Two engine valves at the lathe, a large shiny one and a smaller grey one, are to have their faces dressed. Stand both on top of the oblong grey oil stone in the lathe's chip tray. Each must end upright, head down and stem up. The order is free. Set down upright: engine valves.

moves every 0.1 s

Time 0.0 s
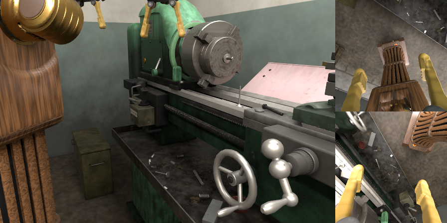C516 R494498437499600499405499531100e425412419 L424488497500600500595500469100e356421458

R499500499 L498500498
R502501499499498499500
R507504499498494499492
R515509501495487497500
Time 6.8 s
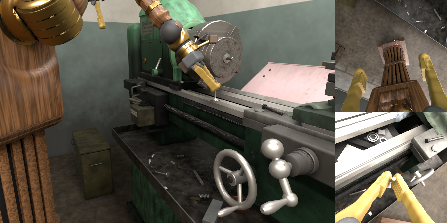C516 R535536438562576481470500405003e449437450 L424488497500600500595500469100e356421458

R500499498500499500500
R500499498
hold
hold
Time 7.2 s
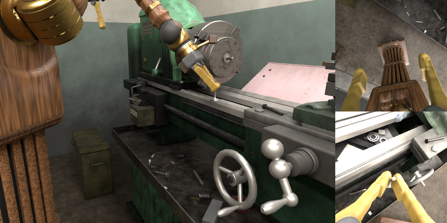C516 R535536437562576481471500404003e449437450 L424488497500600500595500469100e356421458

R500501498 L499501498
R500506498e501515506 L499506498e509519513
R500514498e501523506 L499514498e509528513
R500523499e501532506 L499523498e509536514
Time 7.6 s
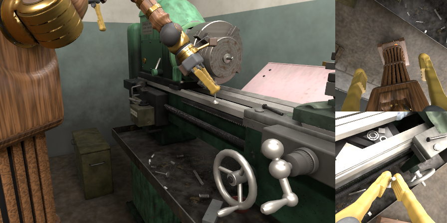C516 R535537437562576481471500404003e449439450 L424490497500600500595500469100e356423458

R500530499e502538508 L499530498e509540514
R500531499e502539508 L499532498e509540514
R500529498e502538507 L499530498e508540514
R500528498e502536506 L499528498e508540514
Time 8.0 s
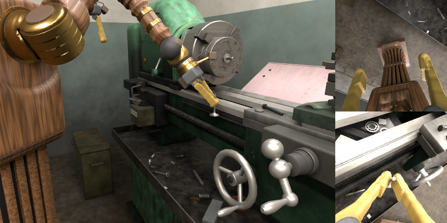C516 R536549437562576481471500404003e450449451 L424501497500600500595500469100e356432458

R499527498e501535505 L499527498e508540513
R499527498e501536505 L499527499e508540513
R500526499e501535505 L499527499e508540513
R500526498e501534505 L499526498e508539513
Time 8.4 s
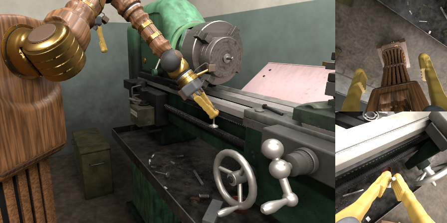C516 R535558437562576481471500404003e450458451 L424511497500600500595500469100e356441458

R500525499e501534505 L499525498e508538513
R499522498e500531504 L499522498e508537512
R499516498e499526502 L499516498e507535512
Re500518502
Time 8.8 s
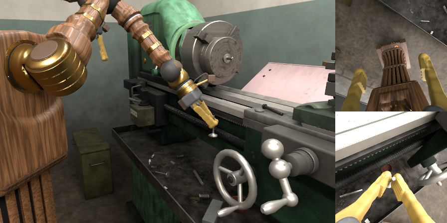C516 R535565437562576481471500404003e449466451 L424517497500600500595500469100e356450458

R500502498
hold
hold
hold
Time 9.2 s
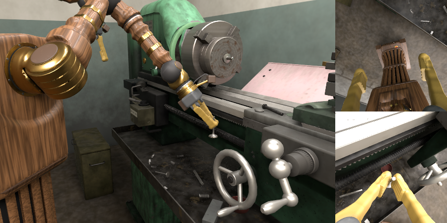C516 R535565437562576481471500404003e449467450 L424518497500600500595500469100e356452458

hold
hold
hold
hold
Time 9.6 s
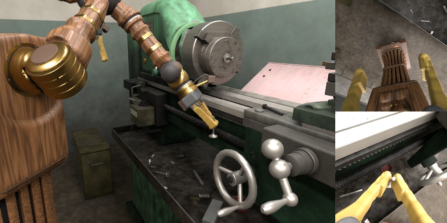C516 R535565437562576481471500404003e449467450 L424518497500600500595500469100e356452458

hold
hold
hold
R500507497
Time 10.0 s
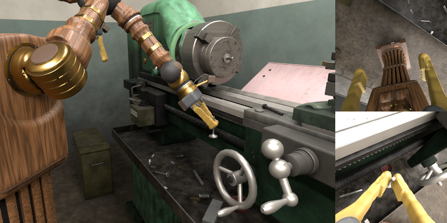C516 R535566437562576481471500404003e449467450 L424518497500600500595500469100e356452458

R500516496
R501534493500499500500
R501550490500497500500
R502567486500496500500e525563527
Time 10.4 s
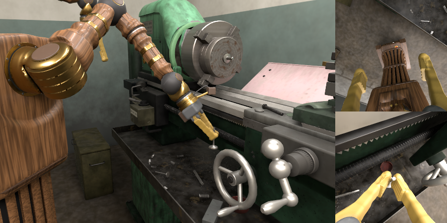C516 R536577435562576482472500404003e453475454 L424518497500600500595500469100e356452458

R502577483501496500500e526575526
R503582482501496500500e528582520
R504580482e523583515
R505571483500497500500e519575508
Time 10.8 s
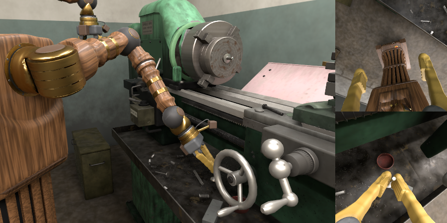C516 R537604430563577485476500403003e462499461 L424518497500600500595500469100e356452458

R505558485e513565503
R503541488e508547501
R502526492e502532500
R501512496e500517500
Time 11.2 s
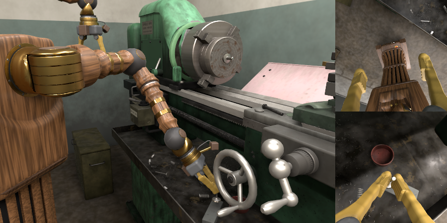C516 R539618427563576485477500403003e466515461 L424518497500600500595500469100e356452458

Re497511501
hold
hold
hold
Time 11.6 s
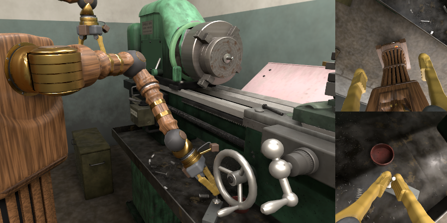C516 R539618427563577485477500403003e466517461 L424518497500600500595500469100e356451458

hold
hold
hold
hold
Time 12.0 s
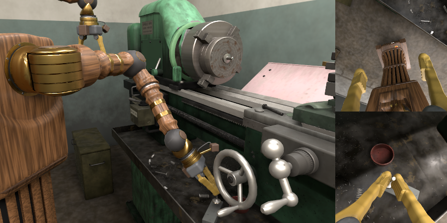C516 R539618427563577485478500403003e466517461 L424518497500600500595500469100e356451458

hold
R499500500
R499502500
R498504500
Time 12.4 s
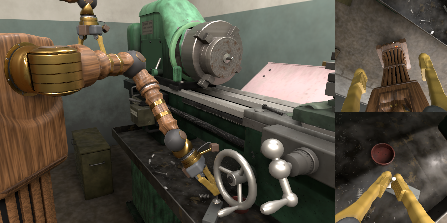C516 R539619427563577485478500403003e466517462 L424518497500600500595500469100e356451458

R498505499
R498506499
R499506499
R499506499
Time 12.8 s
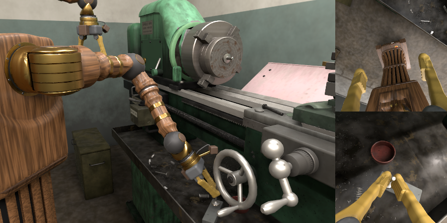C516 R538621427563577485478500403003e465519462 L424518497500600500595500469100e356451458

R500506499
R500506499
R499499499 L499500498
hold
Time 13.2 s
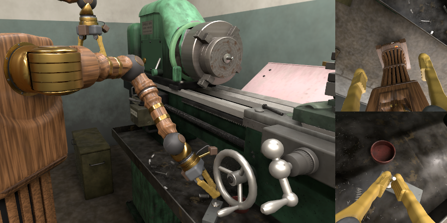C516 R538621427563576485477500403003e465521462 L424518497500600500595500469100e356451458

hold
hold
hold
hold
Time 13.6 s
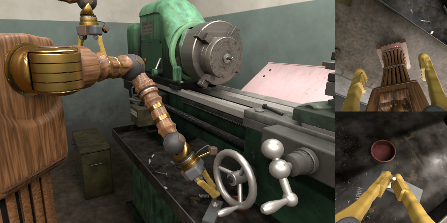C516 R538621427563577485478500403003e465520462 L424518497500600500595500469100e356451458

R501499499500500500522
hold
hold
hold
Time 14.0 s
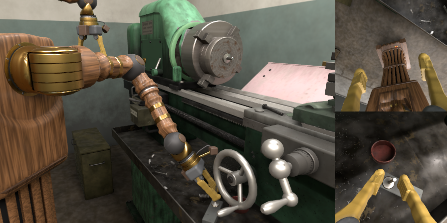C516 R538621427563577485478500403028e465520462 L424518497500600500595500469100e356451458

hold
hold
R498495499
R495489500
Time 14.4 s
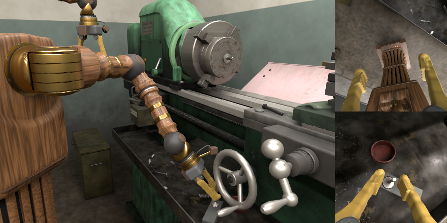C516 R538621427563577485478500403028e465520462 L424518497500600500595500469100e356451458

R490480502501501501500
R485474506502502502500
R477471516506504506500
R469472527509506511500
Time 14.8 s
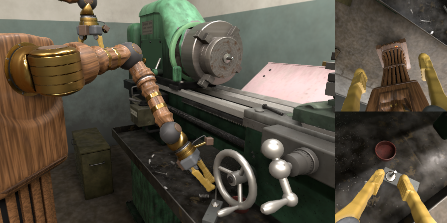C516 R532613431560579487475502403028e463510463 L424518497500600500595500469100e356451458

R461479542514509517500
R455488554518511521500
R452498563517513520500
R451506567513513516500
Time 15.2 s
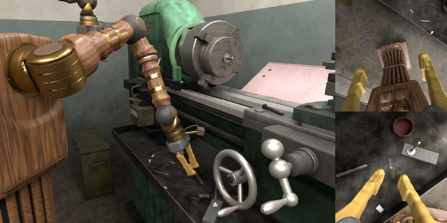C516 R518609448540591496461513409028e467489456 L424518497500600500595500469100e356451458

R452515568504514508500
R454523566495514501497
R455530561487513494500
R458533554484512491500
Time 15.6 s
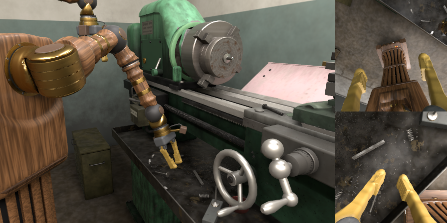C516 R506615467538592487449509415025e450497464 L424518497500600500595500469100e356451458

R467525537487508492500e450564515
R481513519493504495500e490535505
R494503504e517510500
Re527500498
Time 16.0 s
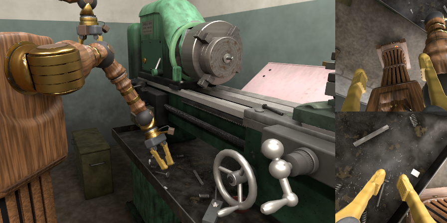C516 R498622477543586473443503418025e438509468 L424518497500600500595500469100e356451458

Re529499497
Re531499496
Re534500495
Re534501494
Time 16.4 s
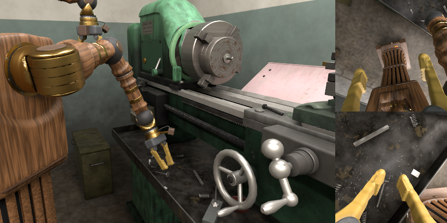C516 R498622477543587474443503418025e446506466 L424518497500600500595500469100e356451458

R496503504498501499497e531511495
R490511512495503496497e519531499
R487516516493504495500
R488516513494504496500
